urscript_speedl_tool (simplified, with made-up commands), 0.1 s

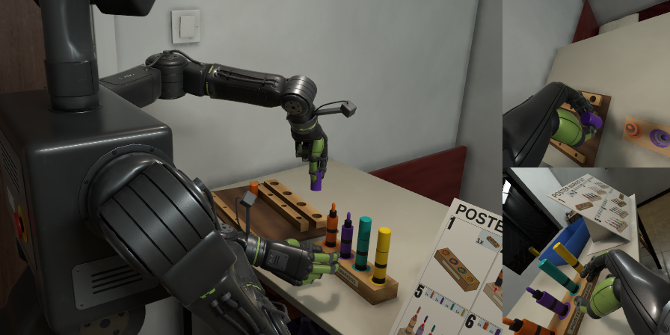R 163 561 969, 77 28 58, 60 0 -80, 33, tips 15 23 124, 24 70 125, 6 71 125, -10 40 66, -22 39 59. L 158 456 1150, 3 99 -11, -35 -10 -93, 17, tips 15 -30 124, 24 -63 125, 6 -63 125, -10 -42 56, -22 -41 51. Base. Camera 1405, 1 36 93, 100 -2 0

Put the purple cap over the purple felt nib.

right: speedl(in_tool([0.000, 0.000, 0.000, 0.00, 0.00, 0.00]), a=5)
right: rq_move(168)
right: set_thumb([0.000, 0.000, 0.000])
right: set_index([0.000, 0.000, 0.000])
right: set_middle([0.000, 0.000, 0.000])
right: set_ring([0.000, 0.000, 0.000])
right: set_little([0.000, 0.000, 0.000])
left: speedl(in_tool([0.180, 0.122, -0.005, -0.11, 0.03, 0.54]), a=5)
left: rq_move(247)
left: set_thumb([0.000, 0.000, 0.000])
left: set_index([0.000, 0.000, 0.000])
left: set_middle([0.000, 0.000, 0.000])
left: set_ring([0.000, 0.000, 0.000])
left: set_little([0.000, 0.000, 0.000])
set_base([0.000, 0.000, 0.00])
